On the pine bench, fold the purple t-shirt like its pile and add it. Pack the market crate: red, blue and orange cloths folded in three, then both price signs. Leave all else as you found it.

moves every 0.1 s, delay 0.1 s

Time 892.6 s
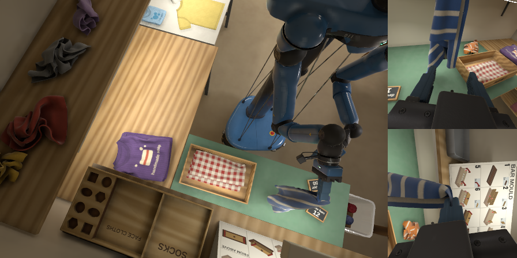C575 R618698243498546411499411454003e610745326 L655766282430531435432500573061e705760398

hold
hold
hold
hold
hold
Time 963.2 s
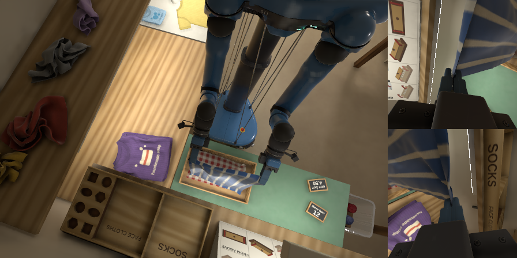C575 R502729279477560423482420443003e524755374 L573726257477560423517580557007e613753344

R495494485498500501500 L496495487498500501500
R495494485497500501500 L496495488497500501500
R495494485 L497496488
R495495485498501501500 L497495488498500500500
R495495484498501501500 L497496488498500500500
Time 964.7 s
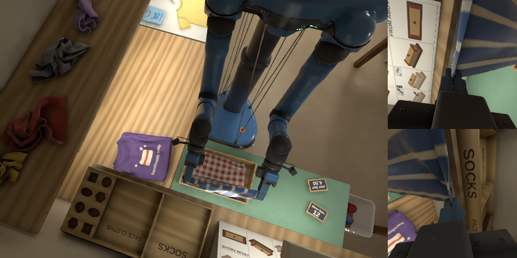C575 R496725261476553419485415449003e522750364 L569723243476553419515585551007e611750338

hold
hold
hold
hold
hold
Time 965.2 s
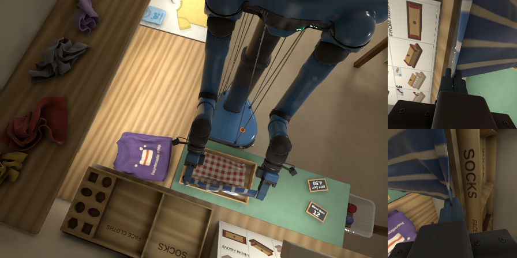C575 R496725261476553419485415449003e522750364 L569723243476553419515585551007e611750338

hold
hold
hold
hold
hold
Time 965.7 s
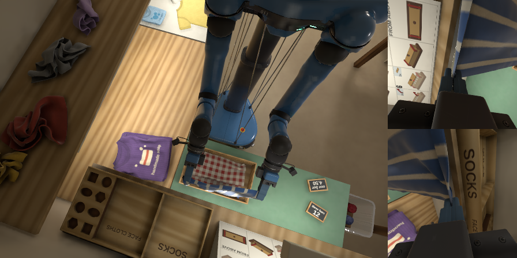C575 R496725261476553419485415449003e522750364 L569723243476553419515585551007e611750338

hold
hold
hold
hold
hold
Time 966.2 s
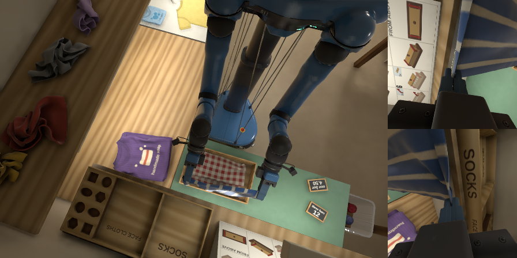C575 R496725261476553419485415449003e522750364 L569723243476553419515585551007e611750338

hold
hold
hold
L500500500
R500505501 L500502501501500500500
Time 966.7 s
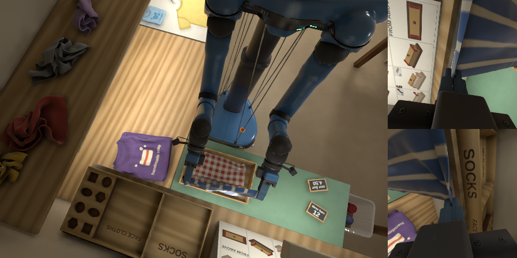C575 R496725261476553419485415449003e522750364 L569723243476553419515585551007e611750338

R500511502501500500500 L501504502
R501511505502500500500 L502505505502501499500
R502507508 L503504508
R504505512501501499500 L504504512502500500500
R504504515502501499500 L505503516
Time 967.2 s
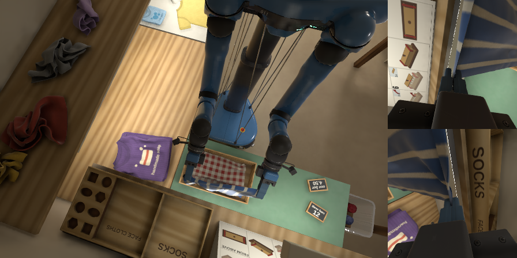C575 R497730263476555420484417447003e523752368 L570725246476556420516583553007e612751340

R505503517502500500500 L505503518502500499500
R505504518502500500500 L505504518
R504504517502500499500 L505504516502500499500
R504505515502500499500 L505505515
R504505514 L505505513502500500500
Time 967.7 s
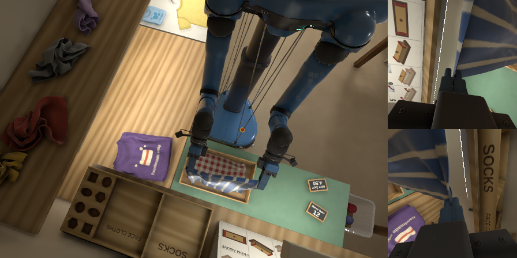C575 R500732272477558422483419444003e524755374 L573727255476558422517581556007e614754346

R504506513502500500500 L505507512
R504507513502500500500 L504507512502500499500
R504507513502500499500 L504507512
R504508513502500499500 L504507511501500500500
R503508513 L504509511502500500500
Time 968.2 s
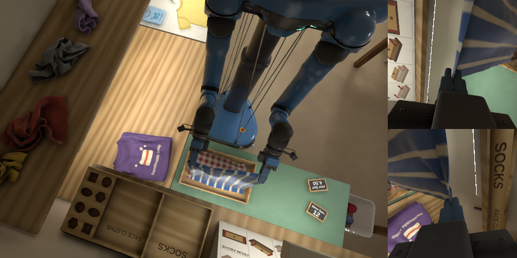C575 R502736279478561424482421442003e525757380 L575732261477561424518579558007e616756351

R503508513502501500500 L503509511502500499500
R503509512 L503509511502500499500
R503510511502500500500 L504510510
R503509511502500499500 L503509509502500500500
R502505507 L502506506
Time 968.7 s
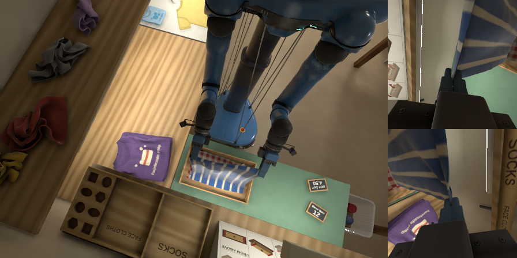C575 R504741286478564426482423439003e527759387 L577737267477563426519577561007e619759356

hold
hold
hold
hold
R500500501
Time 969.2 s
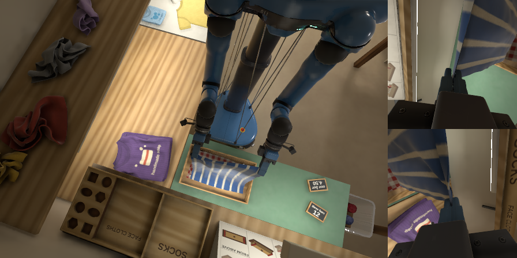C575 R504742287478564426481423439003e527760387 L577738268478564427519577561007e620759357

hold
hold
hold
hold
hold
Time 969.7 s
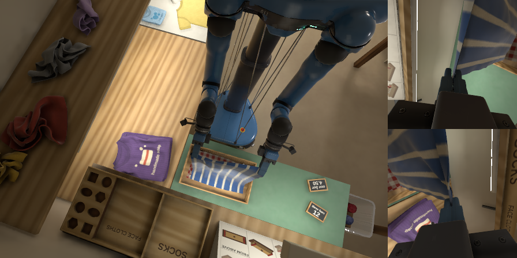C575 R504742287478564426481423439003e527760387 L577738268477564427519577561007e620759357

hold
hold
hold
hold
hold
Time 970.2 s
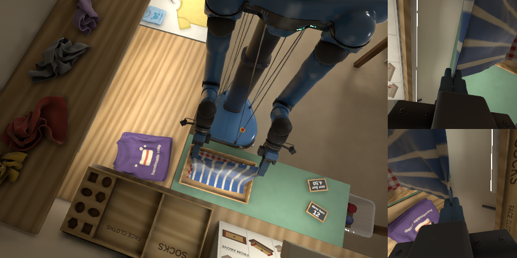C575 R504742287478564426481423439003e527760387 L577738268478564427519577561007e620759357

R503504510501500500500 L504504509
R507508519 L507508517501500499500
R509509523501500500500 L508509520502500499500
R508509522502500500500 L509509520
R507509520502500500500 L508509519501500500500
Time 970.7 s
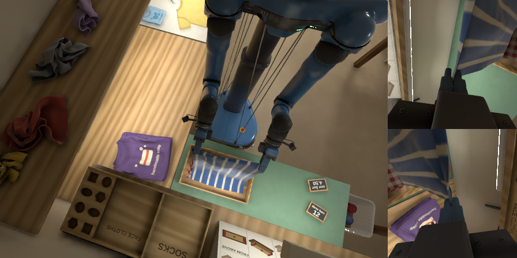C575 R507745295478565427481424437003e529762396 L580742275478566428519575563007e624761364

R507510519502500500500 L507510516502500499500
R507511517502500500500 L506510514
R506511515502500499500 L506510513502499500500
R505510513502500499500 L505510512502499500500
R505509512 L505510511502500499500
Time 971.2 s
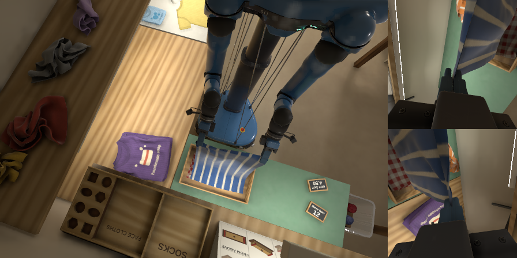C575 R511751304479568430480427435003e530763407 L583747283479568430519573565007e629762372

R504509511502500500500 L504510510
R503510509502500500497 L503510508501500499500
R502510505502500500500 L502510504502500499500
R501510503502500499500 L501510502
R500511501502500499506 L501510501502500500500
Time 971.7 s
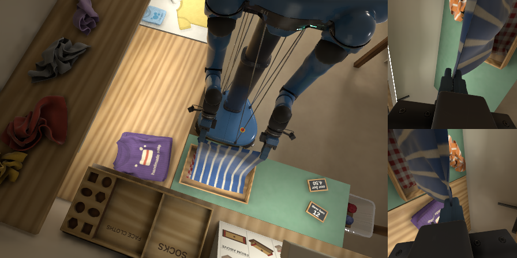C575 R513756309479570432480429432003e531763413 L585753287480570432521571567007e633763377

R499511500503500499500 L500510500503500499500
R500510500503500499500 L500510499503500499500
R500510499503500499500 L500511499503500499500
R500510498503500499500 L500511498503500499500
R499510498503501500500 L500510497503500499500
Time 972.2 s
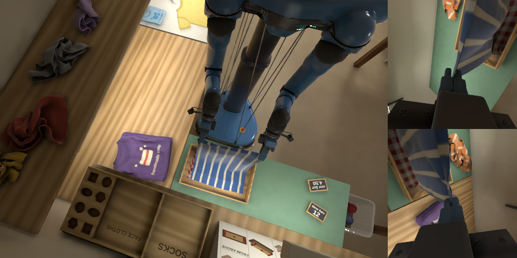C575 R513762309481574436479433429003e531763413 L585759287481574436522567571007e633763377

R499510497503501500500 L500509496503500500500
R499510496503500499500 L499510496503500499500
R498511495503500499500 L499510495503500499500
R498511495503500499500 L499510495503500499500
R498510494503500499500 L499511494503500499500
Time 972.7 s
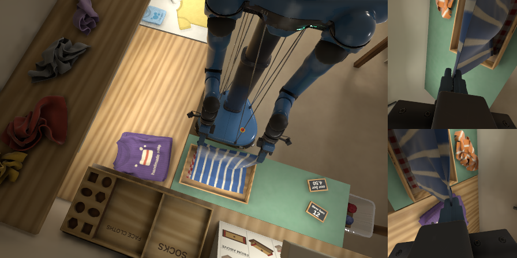C575 R512768307482578440478437425003e531763410 L584764285482578440523563575007e631763375

R498510493503500499500 L498511493503500499500
R498510492503500500500 L498510491
R497510491503500500500 L498510490502500499500
R497510491503500499500 L498510490503500499500
R497510490502500499500 L497510489503500499500
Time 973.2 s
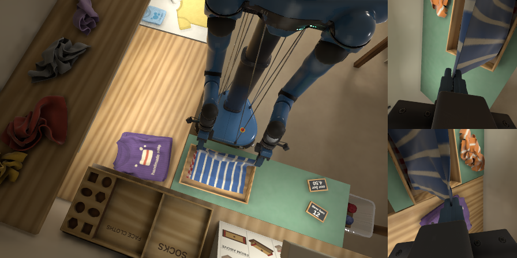C575 R511774302483581444477442422003e530762405 L583771280484581444524558578007e629762371

R496510488502500499500 L496510488503500500500
R496511487503500499500 L496510487503500500500
R496510486503500499500 L497510486503500499500
R496510486503500500500 L496510485503500499500
R495510484503500500500 L495510484503500499500
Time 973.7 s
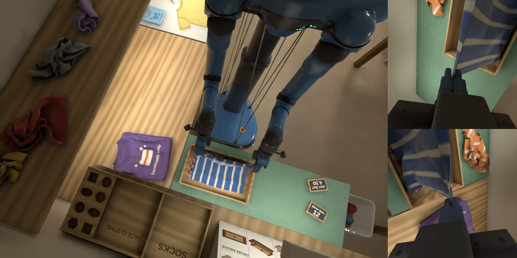C575 R509780295485584448476446419003e529762397 L581777273485585449524553581007e625761364

R494511483503500499500 L495510483502500499500
R494511482503500499500 L495510482502500499500
R494510481503501499500 L494510481503500499500
R493510479502501499500 L494510479503500499500
R493510477502500499500 L494510477503500499500
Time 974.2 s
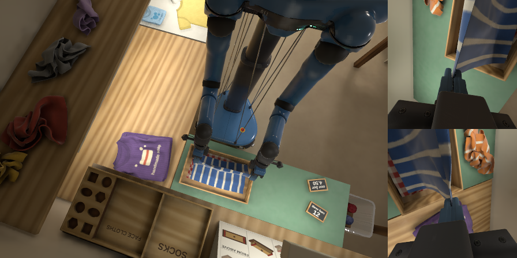C575 R506786285486587454475452416003e527759386 L578783262487588454525548584007e621758354

R493510476503500500500 L493510476
R492510475503500500500 L492510476502500500500
R491510474503500499500 L492510474503500500500
R490510473503500499500 L492510473503500499500
R490510471503500500500 L491510472502500499500
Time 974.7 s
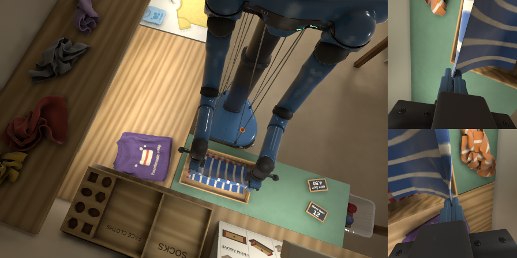C575 R502792271487590459474457414003e523753370 L574789249488590459526543586007e615752341

R490510472502500500500 L491509473502500499500
R494506483 L495505483
R498501495500500500500
L501499501
hold
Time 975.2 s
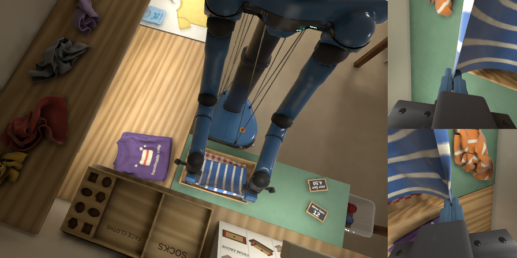C575 R498796261488591461474459412003e521748362 L570792239489591461527541587007e612748334

hold
hold
hold
hold
hold
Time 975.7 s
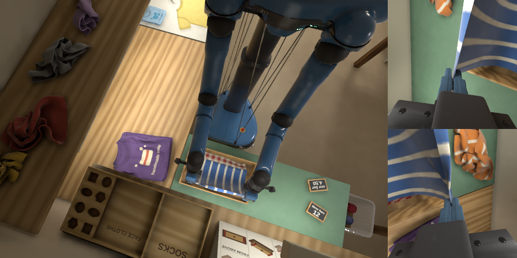C575 R498796261488591461474459413003e521748362 L571792239489591461527541587006e612748334

hold
hold
hold
hold
hold
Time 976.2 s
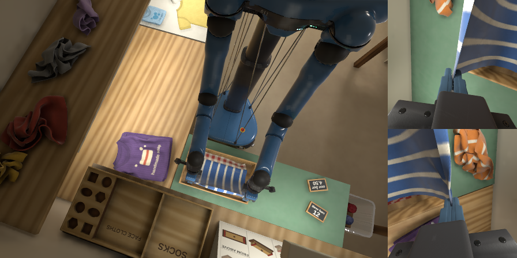C575 R499795261488591461474459413003e521748362 L571792240489591461526541587007e612748334

hold
hold
hold
hold
hold
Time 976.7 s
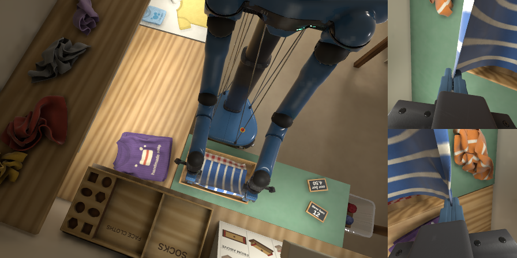C575 R498795261488591461474459413003e521748362 L571792239489591461526541587007e612748334

hold
hold
hold
hold
hold
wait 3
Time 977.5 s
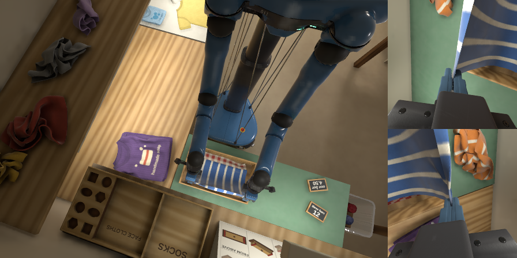C575 R498796261488591461474459413003e521748362 L571792239489591461526541587006e612748334

hold
hold
hold
hold
hold
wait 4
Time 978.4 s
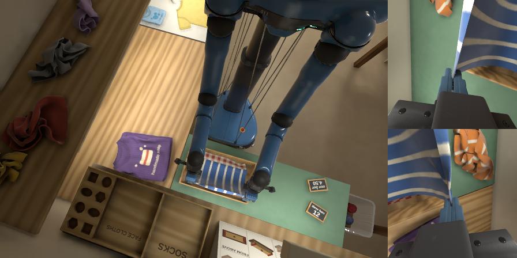C575 R498796261488591461474459413003e521748362 L571792239489591461526541587007e612748334

hold
hold
hold
hold
hold
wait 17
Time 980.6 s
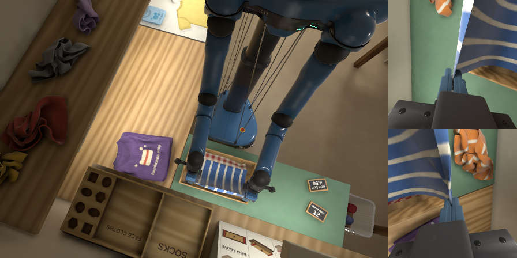C575 R498796261488591461474459413003e521748362 L571792239489591461526541587007e612748334

hold
hold
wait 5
R501506503501500500500 L501506504501500500500
R502512507503500499500 L503512507503500500500
R503514509503500499500 L504514509503500499500
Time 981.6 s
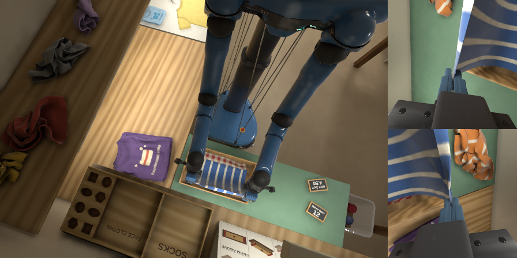C575 R499798262488592462474460412003e521749363 L571794241489592462527540588007e612748335

R503512508503500499500 L504514510503500499500
R503513509503500499500 L503514510503500499500
R503512509503500499500 L503512510503500500500
R504512510 L503512511502500500500
R504511510502500499500 L504512511502500499500
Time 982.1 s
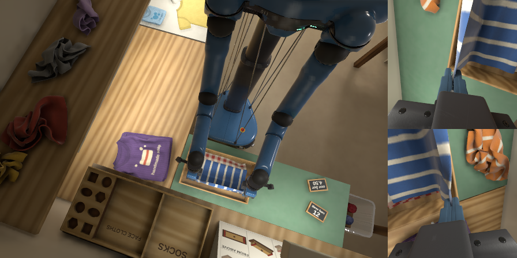C575 R500805267490594467473466410003e522750365 L573802246490594467527534590007e614750337

R504510511502500499500 L504511511502500499500
R503510511502500500500 L504510512502500500500
R503510512502500500500 L504511513502500500500
R503509512 L504511513
R504509512502500499500 L504510513502500499500
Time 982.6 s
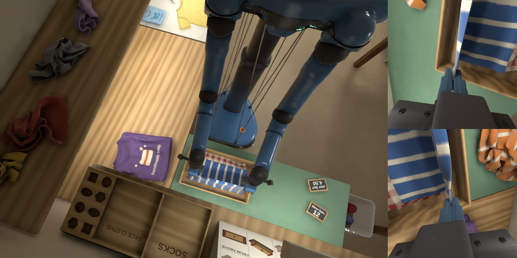C575 R502810273491595470473469409003e523753370 L575808252491595470527531591007e616753342

R504510512 L504510513
R503510511502500500500 L504510513502500499500
R503510511502500500500 L504511513
R503510511502500499500 L503511512502500500500
R503510511502500499500 L503512512502500500500
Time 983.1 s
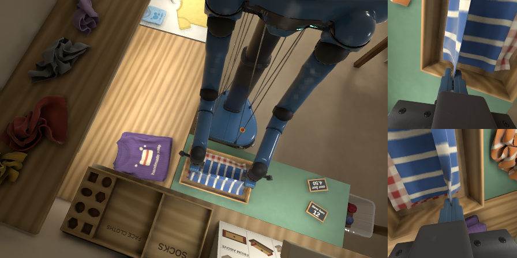C575 R504816279492596473473472408003e524755374 L577814259492596473528528592007e618755347

R503510511502500500500 L504512511502500499500
R503511511502500500500 L504512511502500499500
R503511510502500499500 L503512511502500499500
R503511509502500499500 L503512511502500500500
R502511509502500500500 L503512511502500500500
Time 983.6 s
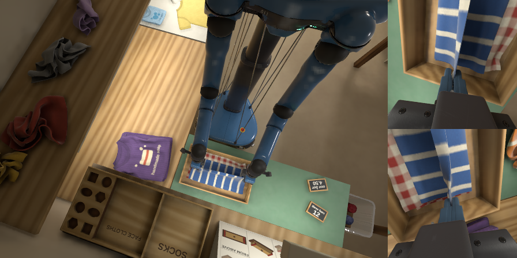C575 R506822285493597477472476407003e524756377 L579821265493597477528524593007e619757350

R503512510502500500500 L504513511502500499500
R503512510502500499500 L503513510
R503511509502500499500 L503513510502500500500
R502511508 L503512511502500500500
R502511508501500500500 L503512510
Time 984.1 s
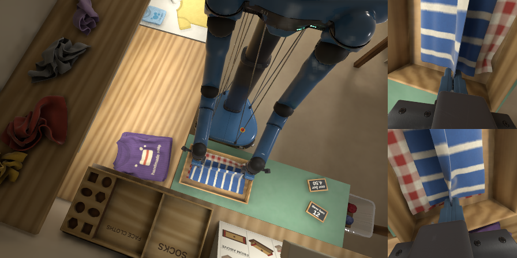C575 R508829290494598480472480406003e525757379 L580828271494598481528520594007e620758353

R503511509 L503513510501500499500
R503510508501500500500 L503512509
R502507505 L502507506
L501502502
hold
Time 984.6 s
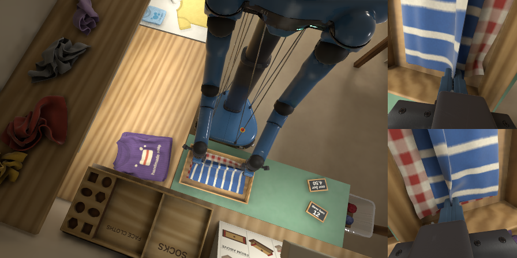C575 R509834293494598482472481406003e525758381 L582834275495598482528519594007e621759355

hold
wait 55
L500500500
R500502501 L500503501
R500505502 L501506502
R500507502 L501507502
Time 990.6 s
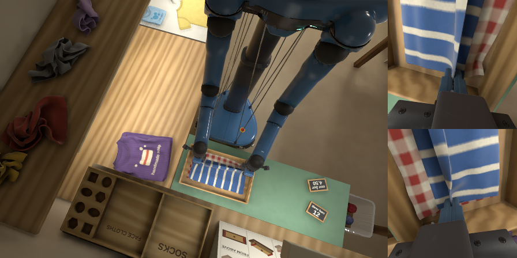C575 R509834293494598482472481406003e525758381 L582834275495598482528519594007e621759355

R501506502500501500500 L501506502
L501503501
R500501501
hold
hold
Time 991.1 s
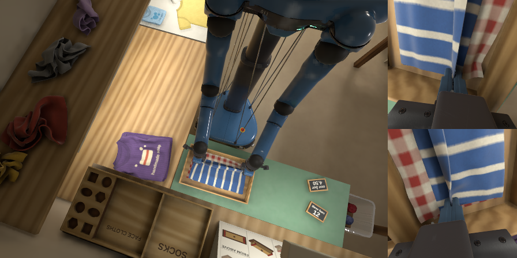C575 R509837294494598482471481406003e526758381 L582837276495598482528519594007e621759355

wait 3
R501499502500500500510 L500500502500500501510
R501499503500499500513 L501499503
R501499504 L501499504
R501499504500500500517 L501499504500501500509
R502499504 L501499504
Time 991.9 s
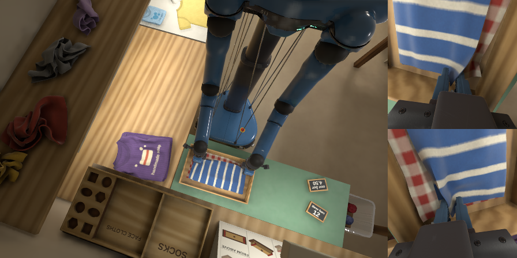C575 R509836295495598481472481406023e526758382 L582836278494598482528519594022e622759357

R502499503501500500507 L500498503500500500507
R501498503 L500498502
R501497503500500500506 L501498502500500500507
R501498503 L501498503
R501498503500500500507 L501497503500500500506
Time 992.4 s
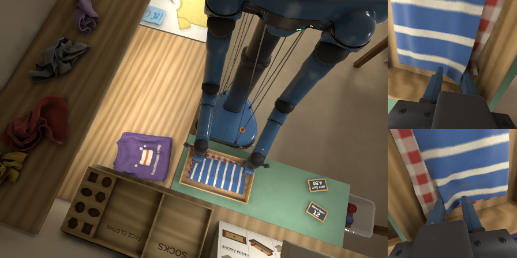C575 R510835297494598482472481406036e526759384 L583835279494598482528519594036e623760358

R501497504 L501497502
R501497503 L501498502
R500499502 L500498501
hold
hold
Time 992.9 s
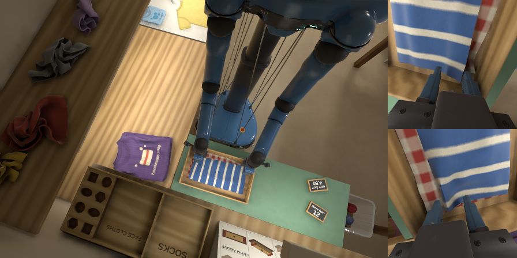C575 R510835298494598482472481406043e527759386 L583834280494598482529519594042e623760359

L500500500
R500496500500500500503 L500497500500500500503
R500483499 L500483499
R499470497500500500504 L499469497500500500504
R499466496 L499466496
R499469496500501499500 L499470496501499500500
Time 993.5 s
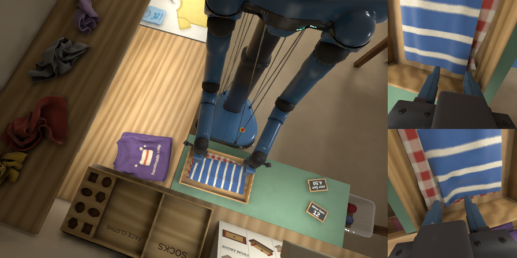C575 R510826297494598482472481406047e527759386 L583825279494598482528519594046e624760360

R499476496499503498500 L498477496500496502500
R499482496498507497500 L498484495500492503500
R500485496497510495500 L498489496500488504500
R500486496496511494503 L497490496500487506503
R499487496496511495500 L498490496500486506500
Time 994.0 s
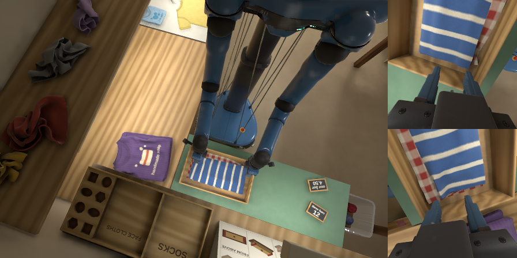C575 R510814295498598479460480411047e526759386 L581815276491598481514520597046e624760359

R500488496496511495500 L498490495500486506500
R500488496496512494500 L497491495500486506500
R500489496496512494504 L497492495500486505500
R500489496496511495500 L498492495499487505500
R500490496497511495500 L498492495499487506500
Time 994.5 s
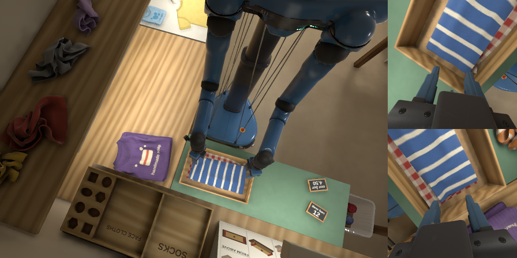C575 R509807293503596471439479423051e526760388 L580810274486596477486521597049e624760358

R500490496497511494500 L498493496500486506500
R500490496496512494500 L498493496500486506503
R500491497496512494500 L497493495500486506500
R500491497496511495503 L497494495500486505504
R499492496496511495500 L497494494499487505500
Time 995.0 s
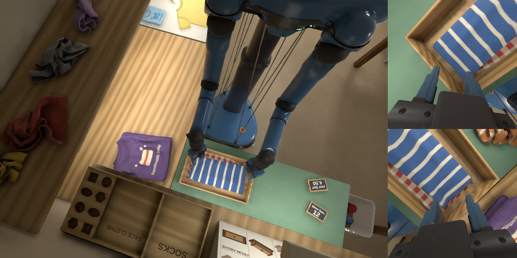C575 R509802291506593464422482440051e525760389 L579806271482595473458518589053e624760358

R500493496496511494500 L498495495499487506500
R500493496496512494500 L498496495500486506500
R500493497496512495500 L498496495500486506500
R500494497496511495500 L498496494500487506500
R500495497496511494500 L498496494500487505503
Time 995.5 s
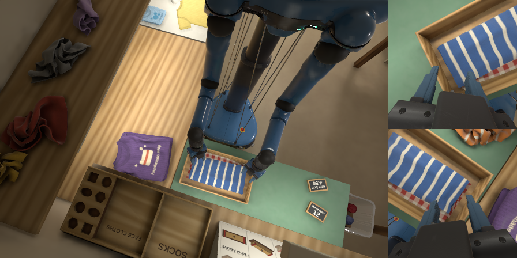C575 R509798289506589455409487460054e526760391 L578804268480592467435513575053e624760359

R499496497496512494500 L497497494499486505500
R499496496496511495503 L497498495499486506500
R500496496497511495500 L498498495500486506500
R501497497496511494500 L498498494500486506500
R500498498496512494500 L498498494500487506500
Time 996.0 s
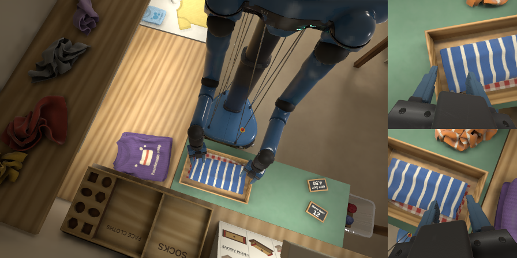C575 R509796287505585448402495482054e526761394 L576803265480590461417505555056e624760358

R500498498497511495500 L498499495499488505500
R500498498498506497500 L498499497499492503500
hold
hold
R500500500
